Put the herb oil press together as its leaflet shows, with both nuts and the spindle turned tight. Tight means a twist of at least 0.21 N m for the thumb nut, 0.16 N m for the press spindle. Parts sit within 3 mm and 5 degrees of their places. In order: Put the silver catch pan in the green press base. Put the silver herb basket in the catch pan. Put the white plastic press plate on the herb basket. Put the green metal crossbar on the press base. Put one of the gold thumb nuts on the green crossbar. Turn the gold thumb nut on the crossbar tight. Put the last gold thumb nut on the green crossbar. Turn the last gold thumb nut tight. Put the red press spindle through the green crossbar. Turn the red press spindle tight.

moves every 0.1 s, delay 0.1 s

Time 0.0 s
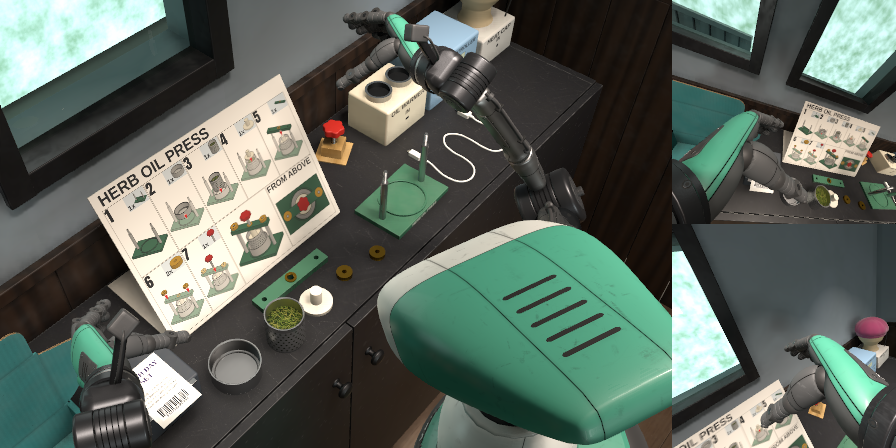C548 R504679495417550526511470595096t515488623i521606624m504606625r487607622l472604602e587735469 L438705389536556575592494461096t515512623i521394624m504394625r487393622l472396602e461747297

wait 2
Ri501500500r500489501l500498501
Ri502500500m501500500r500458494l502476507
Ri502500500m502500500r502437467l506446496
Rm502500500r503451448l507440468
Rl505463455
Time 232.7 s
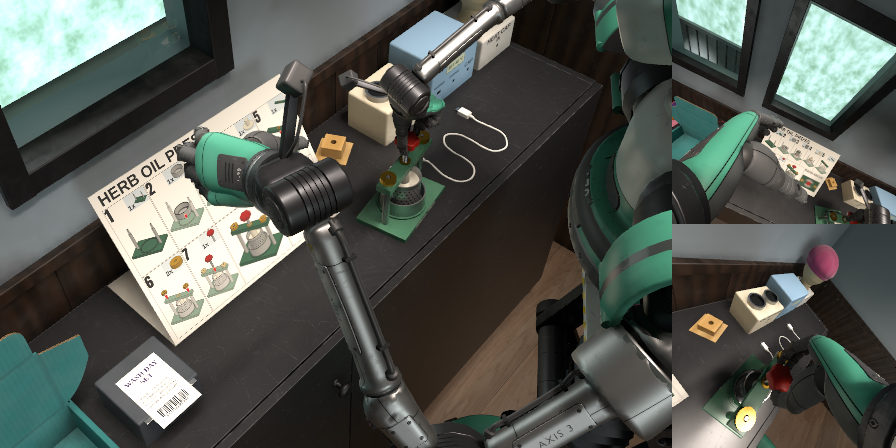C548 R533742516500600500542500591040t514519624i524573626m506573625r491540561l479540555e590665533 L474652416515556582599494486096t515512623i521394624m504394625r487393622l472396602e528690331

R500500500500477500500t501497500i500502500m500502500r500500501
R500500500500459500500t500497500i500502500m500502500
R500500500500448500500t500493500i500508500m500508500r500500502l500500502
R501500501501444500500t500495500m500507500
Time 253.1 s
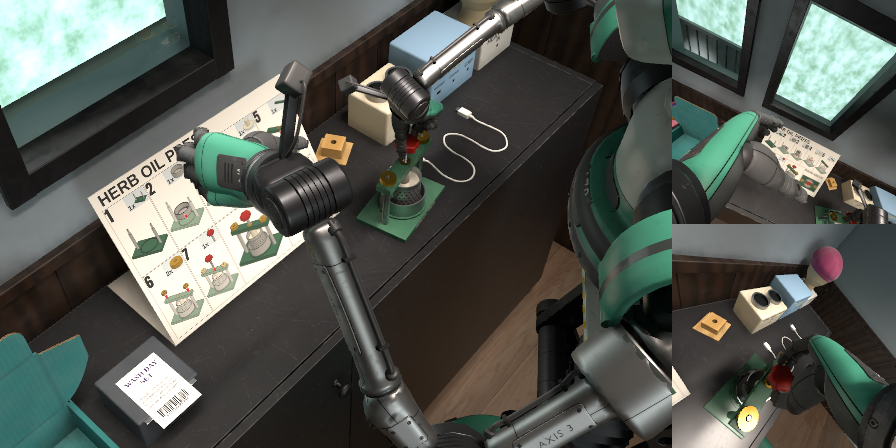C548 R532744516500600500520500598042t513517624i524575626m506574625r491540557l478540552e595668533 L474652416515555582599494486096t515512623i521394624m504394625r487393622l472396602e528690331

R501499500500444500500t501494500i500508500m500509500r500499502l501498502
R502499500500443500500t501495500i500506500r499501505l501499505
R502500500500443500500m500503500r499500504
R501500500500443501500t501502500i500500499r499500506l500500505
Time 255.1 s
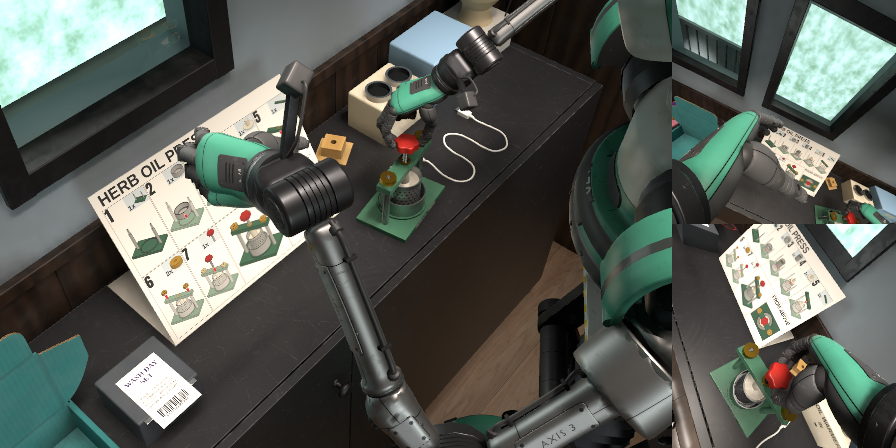C548 R533744516500600500402500518036t514521624i523573625m506572625r490540559l479540554e623647535 L474653416515555582599494486096t515512623i521394624m504394625r487393622l472396602e529690331

R499500499500544500500t503508499i500495500m500497500l500501498
R499500499500553500500t503510498i499495499r500501498l500501498
R499500498500557500500t503512498i499495499m500496499r500501499
R498500498500558500500t504513498r500501499l500501499
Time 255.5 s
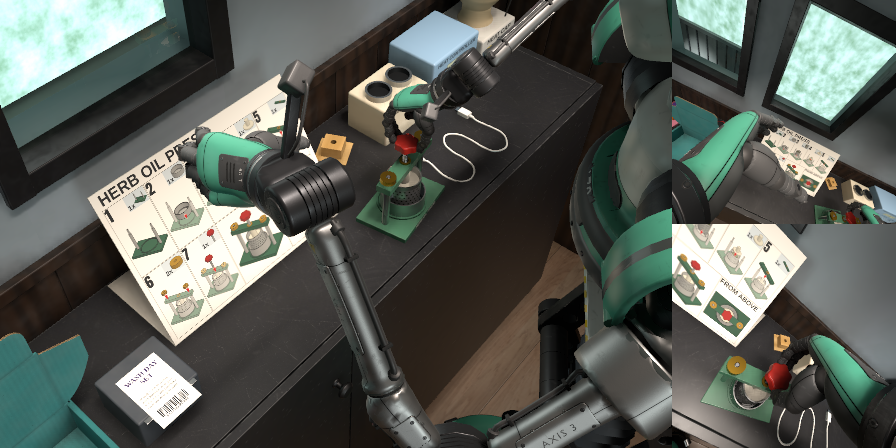C548 R533744516499600500435500576037t514520624i524573625m506571625r490541557l478541552e614655536 L475652416515556582599494486096t515512623i521394624m504394625r487393622l472396602e529690331

R498500499500557499500r500501499
R498500499499557499500r500501499e454528494
R497500499499557499500r499502499
R497500499500551499500t502507499i500497500m500498500r500501500
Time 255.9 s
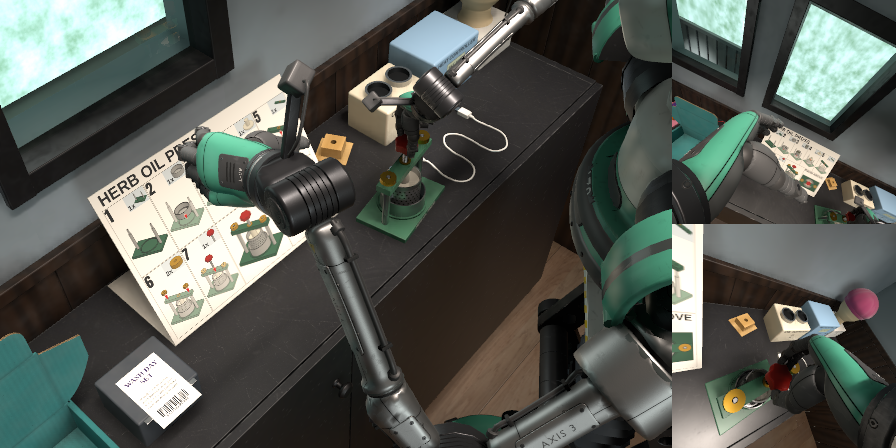C548 R533744516499600500510501600037t513520624i523572625m506571625r490542556l478542551e597666534 L475653416515556582599494486096t515512623i521394624m504394625r487393622l472396602e528690331

R498500499500539499500t501500500i501500500m500499500r500499500
R498500500t501499500i500501500m500501500
R499500500499496499500t501498500i500502500r500499500
R500500500499474499500t501498500i499503500m500501500
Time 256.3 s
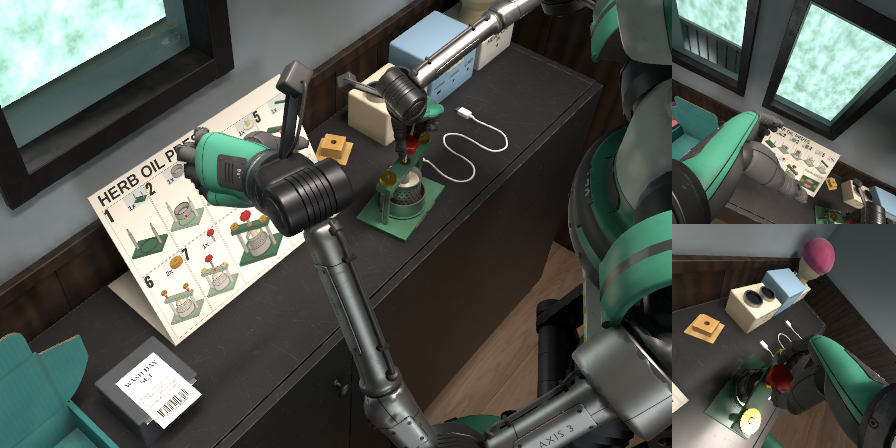C548 R532744516500600500538500592041t512518624i524574625m506574625r490542556l478542551e592670532 L474652416515555582599494486096t515512623i521394624m504394625r487393622l472396602e528690331

R501500500500457500500t501497500i500503500m500502500
R501500499500447500500t501496500i500504500m500505499r500500501l500499501
R501500499500443500500m500505500r500498503l500498504
R502500500500442500500t502506500i500495500m500496500r500499510l501498508
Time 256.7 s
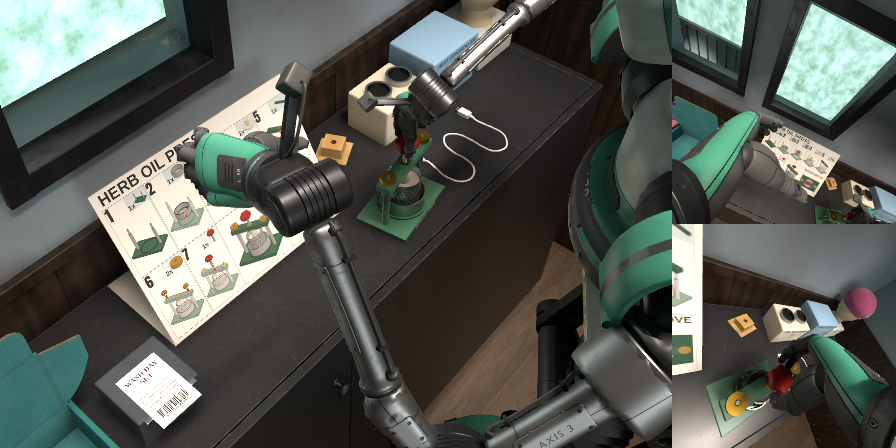C548 R532744516500600500472500596049t514515624i524578625m506578625r490541558l478540552e605663536 L474652416515555582599494486096t515512623i521394624m504394625r487393622l472396602e528690331

R502500501500442500500t501506500i500495500m500496500
R502500500500449500500i500495500m500495500
R501499501500461501500t500501500i500499500m501500500
Rt500505500i500498500m500498500r500500499
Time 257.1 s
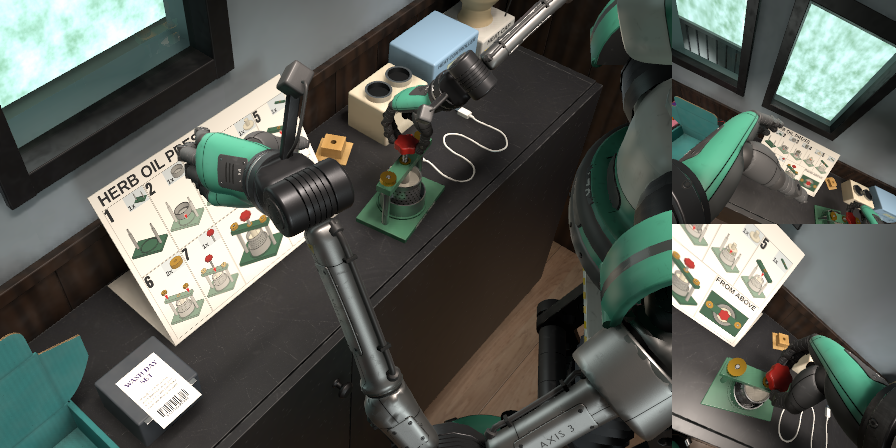C548 R533744516500600501416500555040t515518624i524574626m506574625r490540566l479539559e619652535 L474652416515555582599494486096t515512623i521394624m504394625r487393622l472396602e528690331

R500500500499504501500t501510499i499495499m500496499r500500497l500500497
R499501500499526500500t501513498i499494499m499495499l501500497
R499501500499544500500r500500497
R499500500500554500500t501514498i499493499m500494499r500500497l501501498
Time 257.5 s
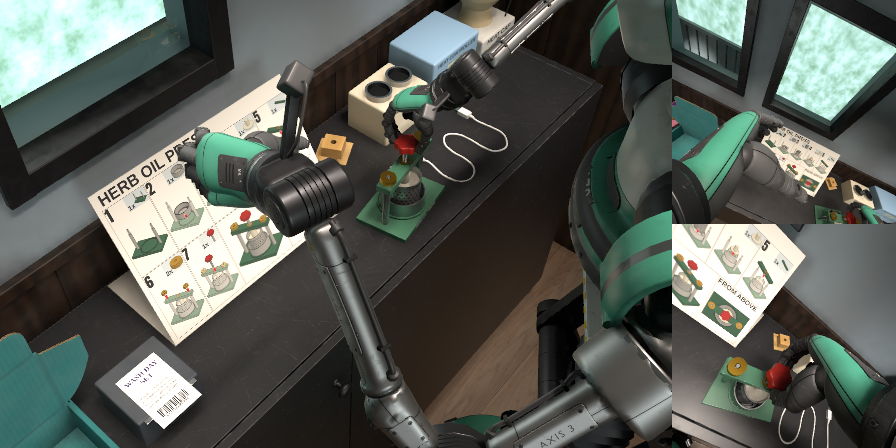C548 R533744516500600499434500576038t514520624i523572625m506573625r490540563l479539556e614656536 L474652416515555582599494486096t515512623i521394624m504394625r487393622l472396602e528690331

R499500500500558499500r500500497l500500498e454529498
R499501500500558499500r500500497l500500498
R499500500500558499500t503514497m500494498r500500497l500500498
R499500499500551499500t502507499i500497499m500497499r500500499l500500499
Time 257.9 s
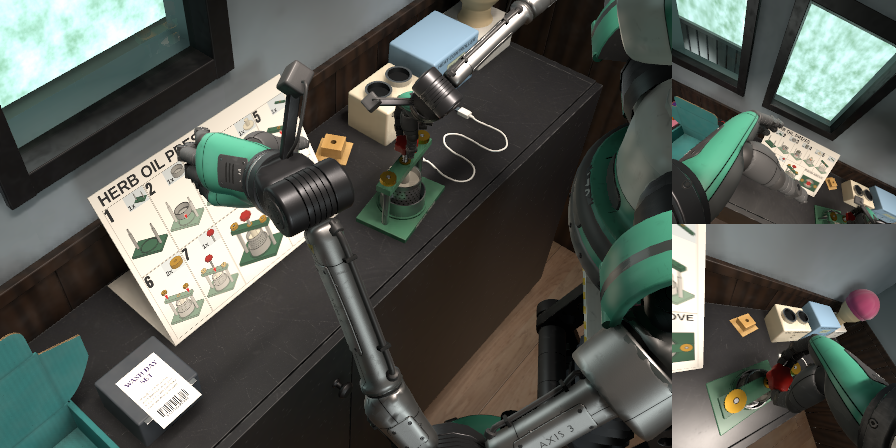C548 R533744516499600500509501600037t513520625i523572625m506572625r490540559l479540554e597666534 L474652416515555582599494486096t515512623i521394624m504394625r487393622l472396602e528690331

R499500499500539499500t501500500i500501500m500501500r500500502l500500501
R499500499500525499500t501499500i500501500r500500502
Rt501498500i500502500m500501500
Rt501498500i500502500m500501500
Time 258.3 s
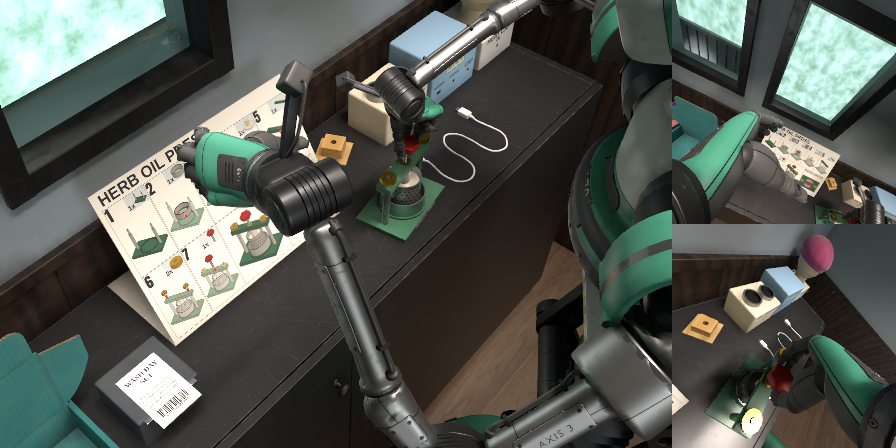C548 R532744516500600500546500589041t513519624i524574625m506575625r491540561l479540555e590671532 L474652416515556582599494486096t515512623i521394624m504394625r487393622l472396602e528690331

Rt500497500i500503500m500502500
Rt501493500i500507500m500508500r500500502l500500502
Rr500500503
Rm500504500r500501503l500500503
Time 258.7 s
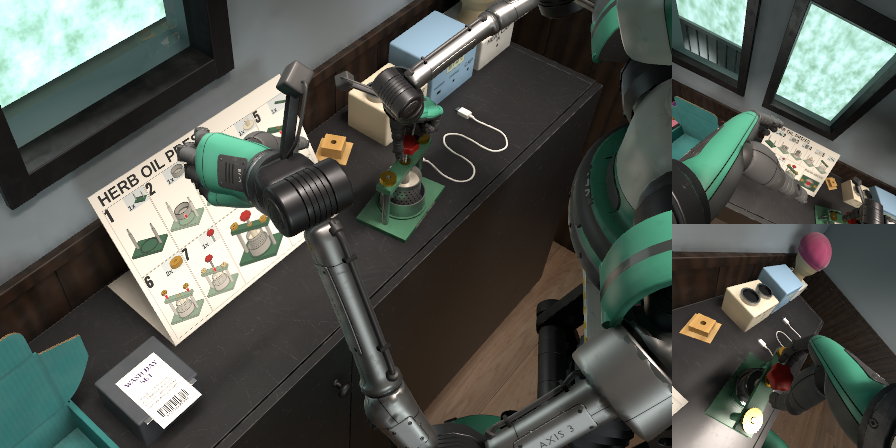C548 R532744516500600500546500589054t514513625i524580625m506582626r491540563l478540556e590671532 L474652416515555582599494486096t515512623i521394624m504394625r487393622l472396602e528690331

Ri500502500r500500502
R501500501500492500500r500500502l500500502
R501499501500479500500
R501499501500464501500l501499501
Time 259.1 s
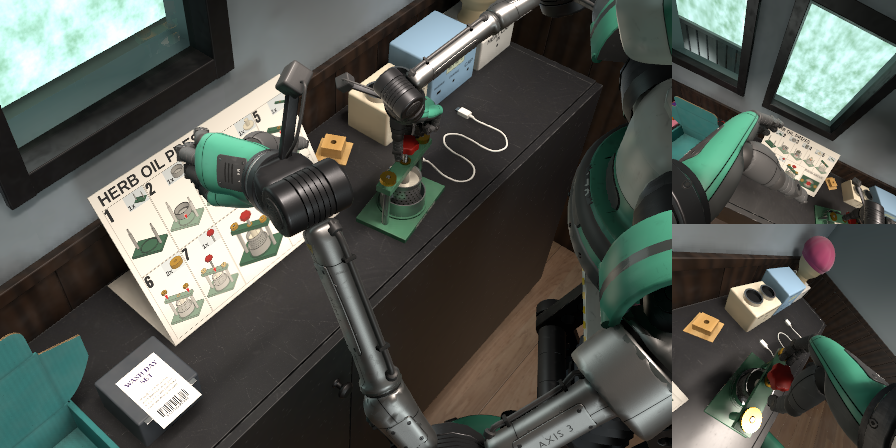C548 R532745516500600500534500594056t515511624i524582625m506582626r491540565l478540559e592670533 L474653416515555582599493486096t515512623i521394624m504394625r487393622l472396602e528690331

R501499500500451501500t500501500i500499500m500499500
R501499500500443500500t501504500i500498500m500498500
R501499500501441500500t500501500i500499500m500499500
R501499500501449501500t500505500i500495500m500494500
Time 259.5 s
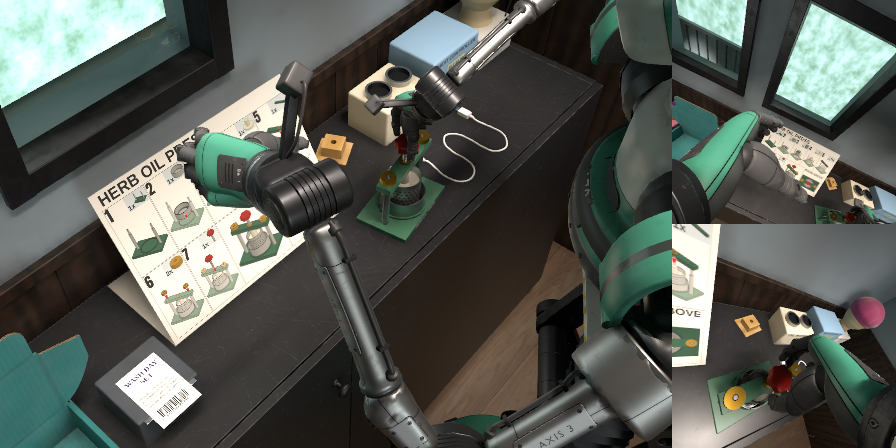C548 R533744516501600500462500592053t515513624i524581625m506581626r491540566l479539559e607661536 L474652416515555582599494486096t515512623i521394624m504394625r487393622l472396602e528690331

R501499500500459501500t500510500i500490500m500489500
R500500500500475500500t500506499i500497499m500497499
R500500500500489500500t500499500i500499500m500499500
Rt500498500i500496500m500499500
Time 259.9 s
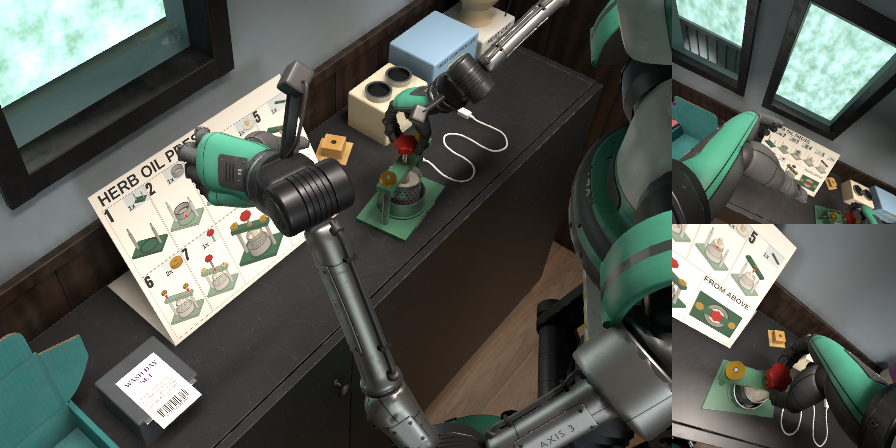C548 R533744516500600501429500570042t515518624i524575625m506575625r491540566l479539559e615655536 L474652416515555582599494486096t515512623i521394624m504394625r487393622l472396602e528690331

Rt500509499i499494500m500494499r499500499l500500499
Rt501520496i499491498m500490497r499500497l500500498
Rt502526493i499489497m499488496l500500497
R500500500500503501500r500500497
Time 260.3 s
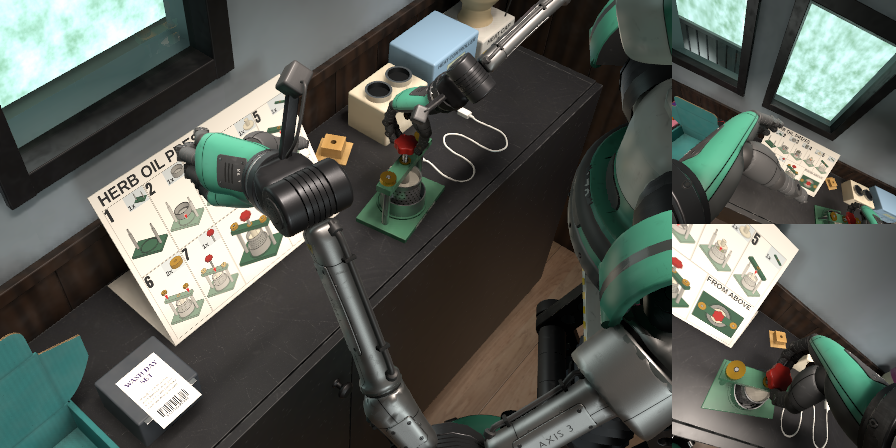C548 R533744516500600500429500570037t515520624i524572625m506572625r490540563l479539557e616655536 L474652416515555582599494486096t515512623i521394624m504394625r487393622l472396602e528690331

R500500501500506501500t502525493i499487497m499487496r500500497l501501497
R500501501500513500500m500487496
R499502501499520500500r500501497l501501498
R499503500499524500500l500500498
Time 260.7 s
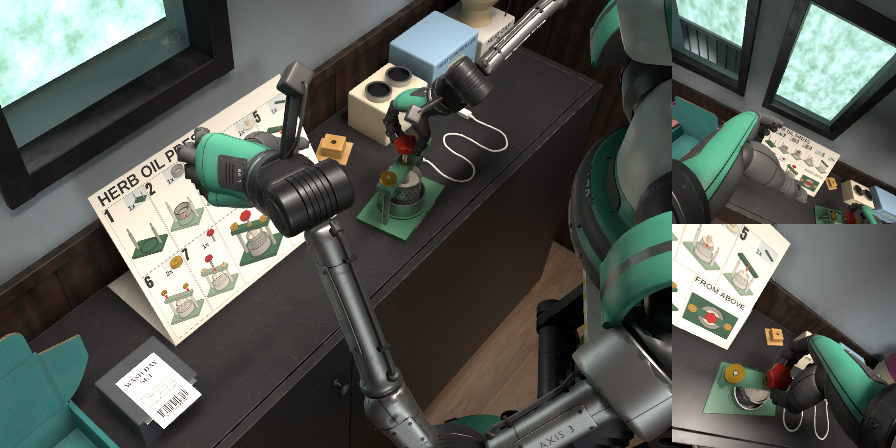C548 R533745516499600500441500581036t513520624i525571625m506572625r490540560l479540554e612657536 L474652416515555582599494486096t515512623i521394624m504394625r487393622l472396602e528690331

R500503500500525499500
R500502500500526499500t506526493i498489497r500501498l500501498e477512499
R500502500500526499500
R500502500500526500500t509525494i497489498r500501498
